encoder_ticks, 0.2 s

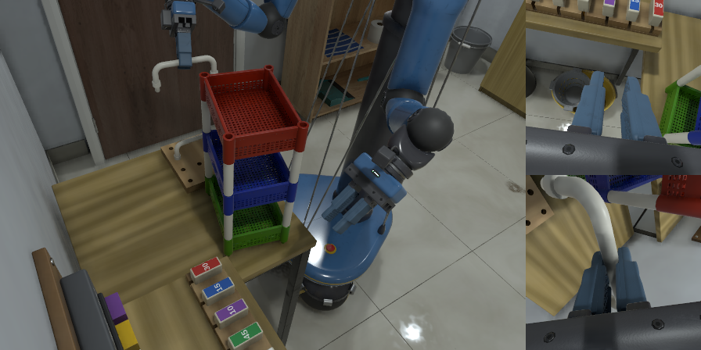R joints -5 20 112 43 -105 34, 548 -28 1079, 22 68 -70, 4 71 71, 12. L joints 50 -4 127 33 -84 143, 442 462 1014, 76 7 -64, 9 -100 0, 21. Torso joints 716. Base. Camera 790 786 1582, -35 -60 -72, -89 45 6
1993,2272,3320,2539,859,2437,12,2619,2005,3489,2424,1093,3680,21,716,0,0,2048

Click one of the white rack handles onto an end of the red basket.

1945,2326,3343,2514,835,2529,0,2620,2005,3488,2424,1093,3679,21,716,0,0,2048
